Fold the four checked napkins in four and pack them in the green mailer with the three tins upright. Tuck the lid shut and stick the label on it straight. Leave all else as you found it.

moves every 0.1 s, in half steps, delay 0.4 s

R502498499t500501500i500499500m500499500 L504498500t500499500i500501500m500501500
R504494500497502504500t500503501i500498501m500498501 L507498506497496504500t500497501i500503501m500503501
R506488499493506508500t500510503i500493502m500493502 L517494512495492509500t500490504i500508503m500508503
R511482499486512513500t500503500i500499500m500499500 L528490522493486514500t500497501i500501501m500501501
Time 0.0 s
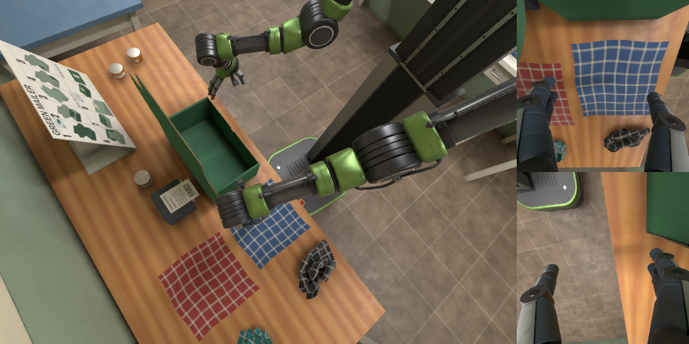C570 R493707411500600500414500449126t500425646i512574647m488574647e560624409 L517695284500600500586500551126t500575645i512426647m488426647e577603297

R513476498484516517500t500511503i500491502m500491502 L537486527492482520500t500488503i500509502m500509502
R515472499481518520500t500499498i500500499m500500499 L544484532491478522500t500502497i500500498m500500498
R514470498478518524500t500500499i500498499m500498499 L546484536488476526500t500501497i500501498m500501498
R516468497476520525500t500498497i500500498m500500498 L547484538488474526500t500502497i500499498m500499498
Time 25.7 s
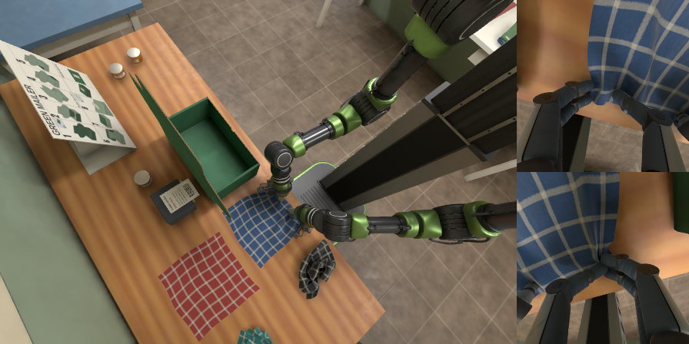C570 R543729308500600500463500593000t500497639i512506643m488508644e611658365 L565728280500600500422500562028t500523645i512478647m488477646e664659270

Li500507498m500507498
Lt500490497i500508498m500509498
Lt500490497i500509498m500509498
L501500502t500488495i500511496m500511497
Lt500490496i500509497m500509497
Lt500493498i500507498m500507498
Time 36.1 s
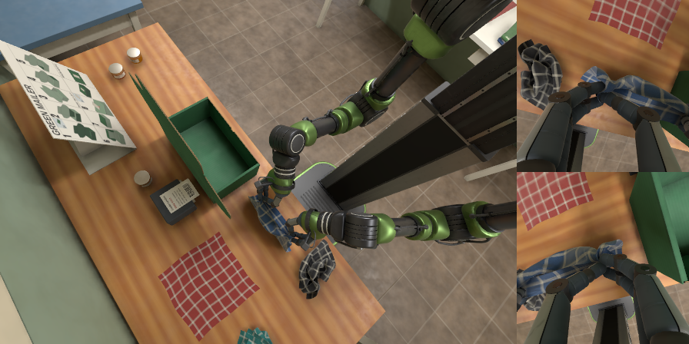C570 R526694293473594480462509592000t500496641i512504644m488506645e608658363 L549693262473594480423491563000t500505641i512494645m488495644e662659270

R476530482 L477532480
R483524488502500499500 L482524484
R489514492 L491516491
hold
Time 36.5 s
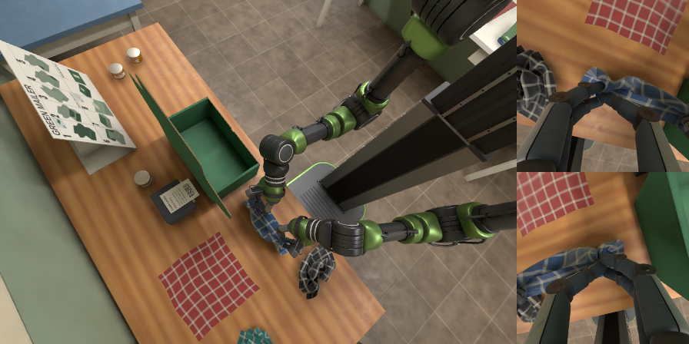C570 R521700289475595481462508592000t500496641i512504644m488506645e602659360 L544700258474595481423492563000t500505641i512495645m488495644e657658269

hold
hold
hold
hold
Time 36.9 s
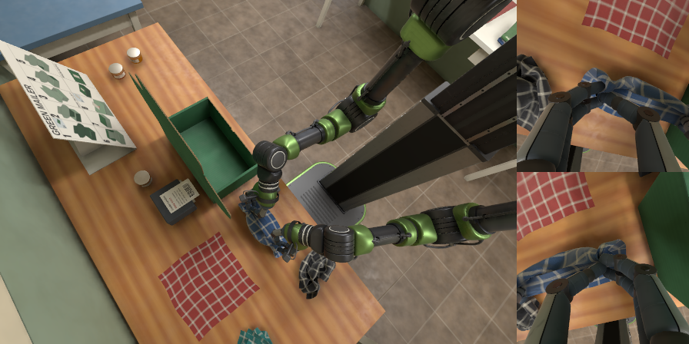C570 R519703287475595481462508592000t500496641i512504644m488506645e599659359 L541703257475595481423492563000t500505641i512494645m488495644e654658269

R501508502 L502508499
R501518502 L502518499
R502528504 L502530499
R502534504 L504536500
R504538503 L505538502
R504538503 L505538502
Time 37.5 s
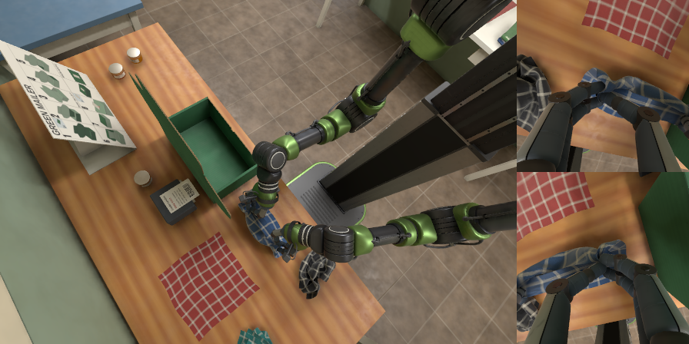C570 R519704287475595481462508592000t500496641i512504644m488506645e599659358 L541704257475595481423492563000t500505641i512494645m488495644e654658269

R507538506502502499500 L508538503501500497500
R511536508503502496500 L510538506503500496500
R514536511506500493500 L515536508506500493500
R518534514506500490500 L519536511508500489500
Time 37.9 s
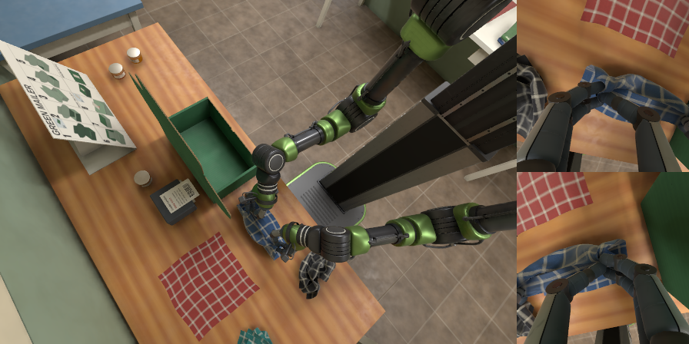C570 R519709287475595481462508592000t500496641i512504644m488506645e600659359 L542709257475595481423492563000t500505641i512495645m488495644e655658269

R518532516510500489500 L522534514509500487500
R521530517509500487500 L522532514509500487500
R520526515510500489500 L519528513508500489500
R518522514506500490500 L517522512506500490500
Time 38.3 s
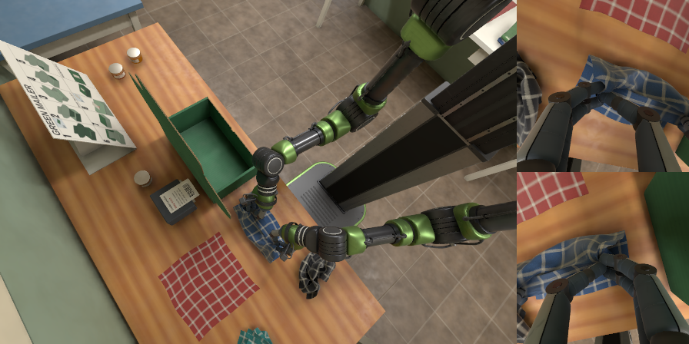C570 R520716288478596483462507592000t500496641i512504644m488506645e600659359 L543715258477596483423493563000t500505641i512494645m488495644e655658269

L512514507
hold
R504500503502500499500
R501500502
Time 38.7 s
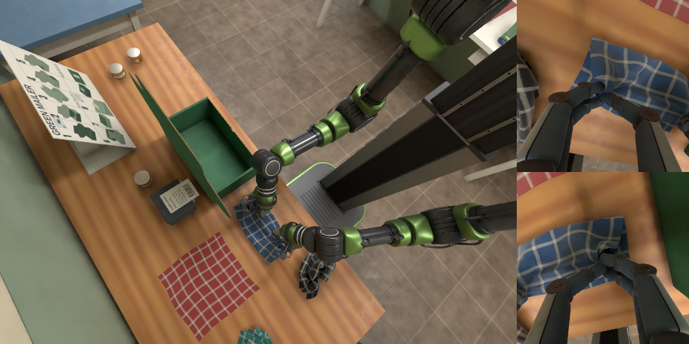C570 R524721291484598488463505593000t500496640i512504644m488506645e599659358 L546720260484598488422495563000t500505641i512494645m488495644e654658269

hold
hold
R505502502503500496500 L504504498503500496500
R511506504506500493500 L505508497506500493500
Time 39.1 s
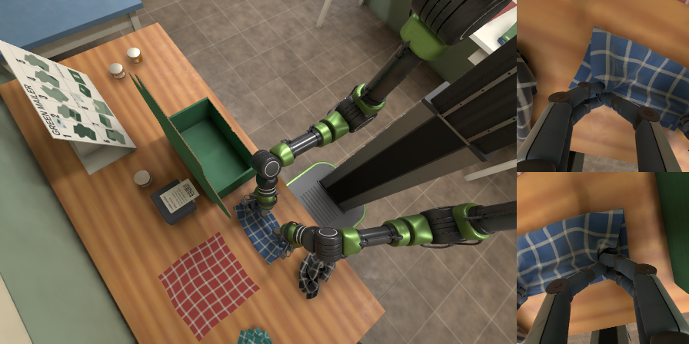C570 R525722291486598489463505593000t500496640i512504644m488506645e599659358 L547722261486598489422496563000t500505641i512494645m488495644e654658269

R514512507508500489500 L505514496508500489500
R517516508510500489500 L505518496509500487500
R517518508511500486500 L505518496511498486500
R519518507511500486500 L506518495510498484500
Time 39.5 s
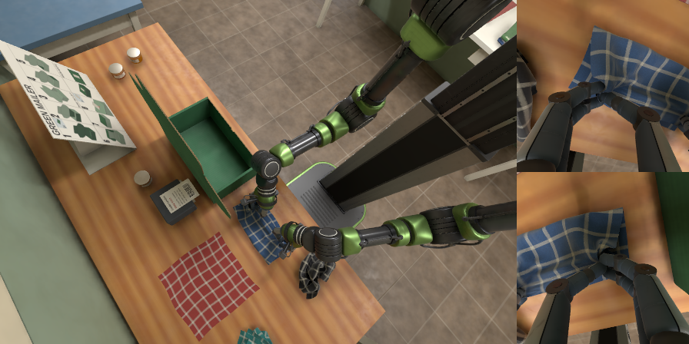C570 R525722292487599490463504593000t500496640i512504644m488506645e599659358 L547722261487599490422496563000t500505641i512494645m488495644e653658268

R517516508509500487500 L506516495509500487500
R514512507508500489500 L505512496508500489500
hold
hold
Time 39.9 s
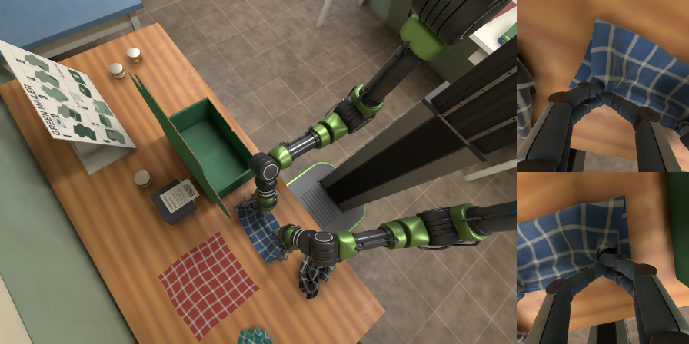C570 R527725293494600495463502593000t500496640i512504644m488506645e597659357 L548725261494600496422498562000t500505641i512494645m488495644e649657267

hold
hold
R502500504t500515492i500488494m500486493 L505500497t500483491i500514493m500512494
R500500504t500512494i500491495m500488494 Lt500486493i500512494m500509495
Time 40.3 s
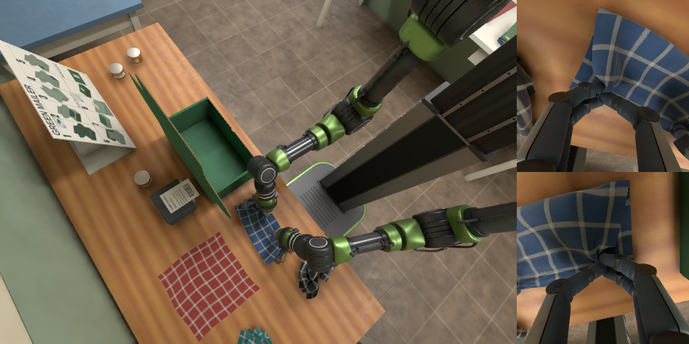C570 R530727293500600499463500593000t500496640i512504644m488506644e595659356 L548727260500600500422500562000t500505641i512494645m488496644e646657266

R499500507t500508497i500495497m500492496 L506500495t500491497i500507497m500505498
R498500510t500496502i500504500m500502500 L508500494t500503502i500498500m500496501
R498498510t500488505i500510502m500508502 L508500494t500511504i500491502m500490503
R498498510t500488504i500511502m500509502 L510500493t500511503i500491501m500490502
R499498507t500487503i500511502m500511502 L506498495t500513502i500489501m500489501
